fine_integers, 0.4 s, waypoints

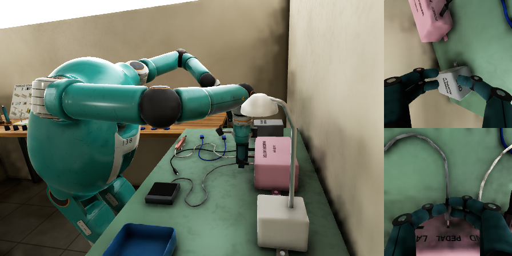R 545 -34 36, -4 -1 -100, -3 100 -1, 3, tips 0 -11 128, 12 8 130, -12 10 130. L 544 242 114, 71 -31 -64, -54 34 -77, 30, tips 0 24 130, 12 -23 130, -12 -23 130. Base. Camera 608 -782 434, -27 91 -32, 96 25 -9
54523,-3430,3620,504,-30983,105,282,0,-1073,12750,1151,848,13000,-1152,990,13038,54416,24161,11374,-12452,21245,-9444,3038,0,2433,12969,1151,-2346,13047,-1152,-2283,13029,0,0,0

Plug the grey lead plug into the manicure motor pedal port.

55500,-3515,3653,494,-31000,104,0,0,601,11642,1151,-597,12141,-1152,-601,12066,54406,24161,11371,-12449,21244,-9445,3067,0,2427,12899,1151,-2392,13058,-1151,-2274,13037,8,-3,-1
